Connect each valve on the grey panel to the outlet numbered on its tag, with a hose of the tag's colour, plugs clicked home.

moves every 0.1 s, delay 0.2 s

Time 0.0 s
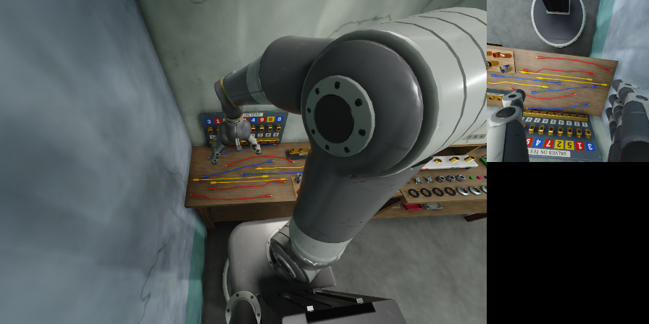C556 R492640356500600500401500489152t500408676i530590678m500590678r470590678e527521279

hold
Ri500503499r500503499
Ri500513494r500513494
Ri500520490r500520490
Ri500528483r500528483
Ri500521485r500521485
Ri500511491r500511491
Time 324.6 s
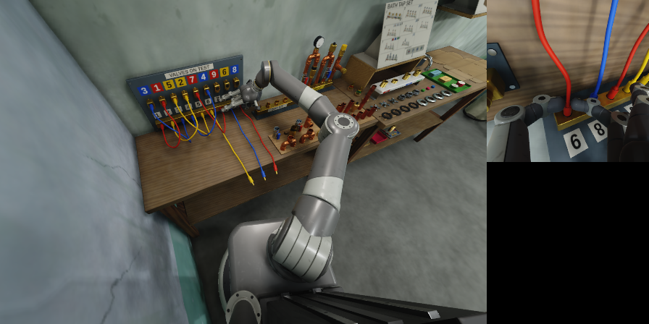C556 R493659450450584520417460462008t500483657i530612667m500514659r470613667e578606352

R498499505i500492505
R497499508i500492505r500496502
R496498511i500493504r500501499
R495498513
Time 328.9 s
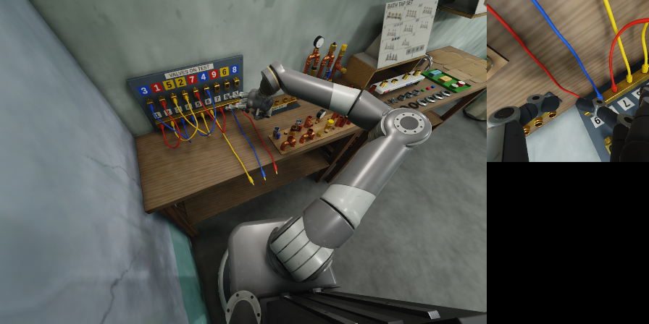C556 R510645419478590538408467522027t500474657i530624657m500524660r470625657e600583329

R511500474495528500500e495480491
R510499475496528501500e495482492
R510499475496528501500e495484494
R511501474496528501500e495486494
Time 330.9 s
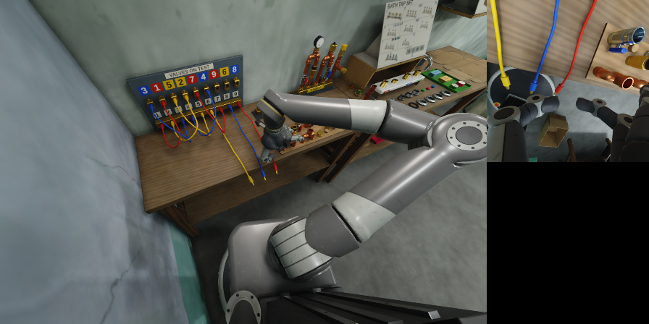C556 R536651361519598510580479556027t500474657i530624657m500524660r470625657e608570309

R505522488501513501500
R502519495501506501500
R500513499e503510504
hold
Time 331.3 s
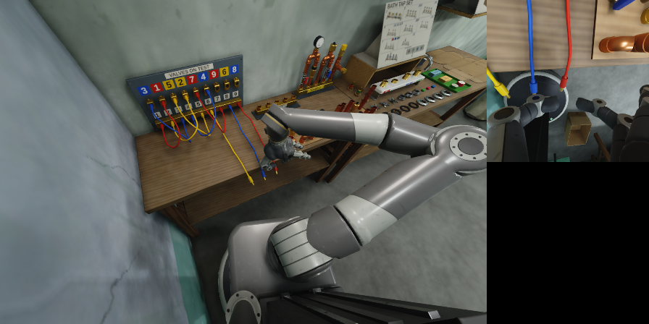C556 R538660354518598506593481533027t500474657i530624657m500524660r470625657e613576306

R500501500
hold
hold
hold
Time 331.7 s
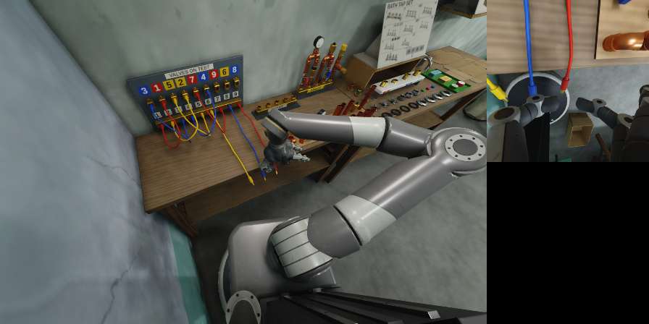C556 R538663354518598507593481532027t500474657i530624657m500524660r470625657e614578307

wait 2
R498510504498501500500
R496520508496501499500
R496524511496500499500
R497523509498500500500
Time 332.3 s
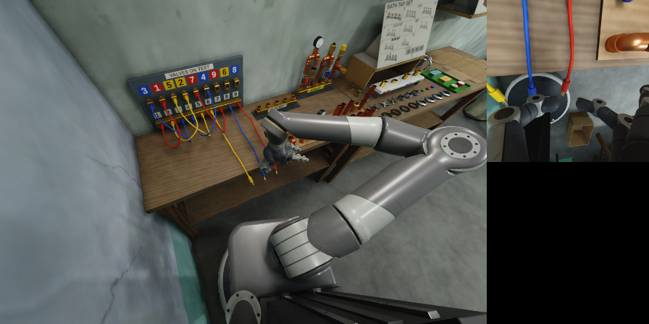C556 R538666355518598504593482532027t500474657i530624657m500524660r470625657e613579308

R499518507
R500512506e500510506
R500506503500500500500
hold
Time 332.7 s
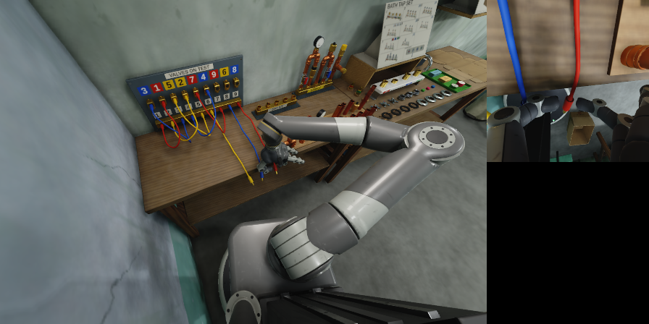C556 R537675359518598501593482533027t500474657i530624657m500524660r470625657e610583315

Rt500500501
hold
hold
hold
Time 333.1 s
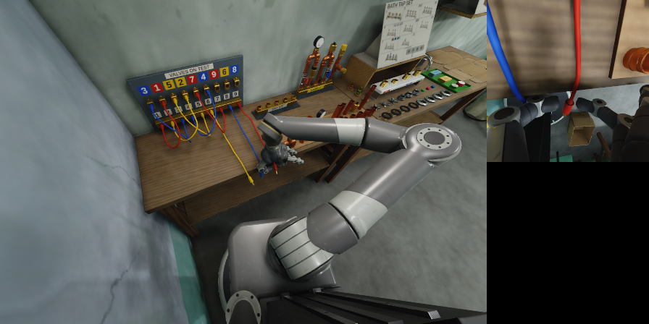C556 R537676360518598501593483533027t500474658i530624657m500524660r470625657e611585316

hold
hold
R500500500499499499500t500505500m500495500
R500500500498498498500
Rt500505500
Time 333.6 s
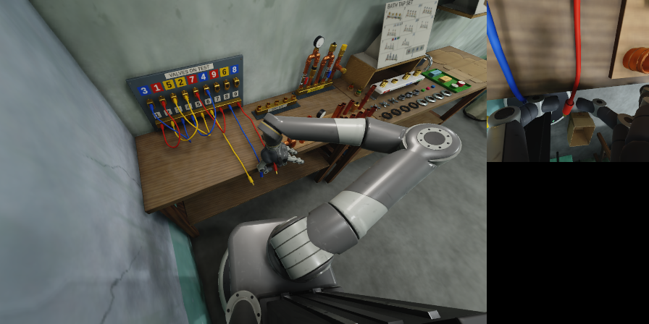C556 R537676359518598501593483533027t500474658i530624657m500524660r470625657e611585316

Rt500504500m500495500
Rt500503500
Rt500503500m500495501
Rt500504499m500500501
